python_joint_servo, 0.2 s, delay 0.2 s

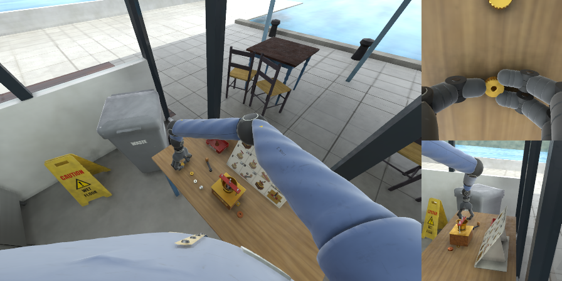R joints 68 -19 -113 59 -66 -10 20, 606 372 2, -1 1 -100, -87 49 1, 12, tips 0 -18 158, 15 16 159, -15 16 160. Torso joints 895. Camera 131 23 946, 61 18 -77, 29 -96 0
arm.servo_j([1.194, -0.335, -1.975, 1.036, -1.149, -0.168, 0.346])
arm.gripper.move(0.012)
arm.move_thumb(0.000, -0.018, 0.158)
arm.move_index(0.015, 0.016, 0.159)
arm.move_middle(-0.015, 0.016, 0.160)
torso.move(0.895)

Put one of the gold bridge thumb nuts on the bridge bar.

arm.servo_j([1.202, -0.332, -1.968, 1.049, -1.157, -0.169, 0.354])
arm.gripper.move(0.000)
arm.move_thumb(0.000, -0.013, 0.156)
arm.move_index(0.015, 0.012, 0.158)
arm.move_middle(-0.015, 0.011, 0.158)
